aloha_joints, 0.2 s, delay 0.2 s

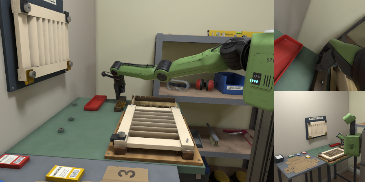R joints 46 57 30 -81 73, 367 -772 16, -1 0 -100, -47 -88 0, 20, tips 15 22 125, 15 70 126, 6 44 74, -10 40 66. Torso joints 620. Base. Camera 745 459 364, -37 -90 -23, -93 37 4
[0.805, 0.998, 0.526, -1.419, 1.280, 0.21, 0.015, 0.022, 0.125, 0.015, 0.070, 0.126, 0.006, 0.044, 0.074, -0.010, 0.040, 0.066, 0.620, 0.000, 0.000, 0.000]

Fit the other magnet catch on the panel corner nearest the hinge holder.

[0.806, 0.998, 0.525, -1.420, 1.279, 0.03, 0.016, 0.041, 0.121, 0.018, 0.051, 0.121, 0.006, 0.044, 0.069, -0.010, 0.040, 0.061, 0.620, 0.000, 0.000, 0.000]
